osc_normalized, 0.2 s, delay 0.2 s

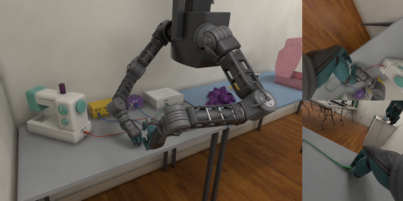R 378 150 815, -26 -7 -96, -23 97 0, 0, tips 15 36 124, 17 54 126, 7 43 68, -10 41 60. L 422 339 995, 17 -97 -19, -5 -20 98, 15, tips 17 -26 106, 17 -68 108, 6 -43 74, -10 -41 66. Base. Camera 659 990 1443, -35 -85 -40, -93 38 1

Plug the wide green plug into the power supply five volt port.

[-0.001, 0.000, 0.069, 0.000, 0.000, 0.000, 0.99, 0.003, -0.006, 0.000, 0.000, 0.000, 0.000, 0.000, 0.001, -0.012, 0.000, 0.005, -0.010, 0.000, 0.000, 0.000, 0.000, 0.000, 0.000, 0.69, 0.000, 0.000, 0.000, 0.000, 0.000, 0.000, 0.000, 0.000, 0.000, 0.000, 0.000, 0.000, 0.000, 0.000, 0.000]
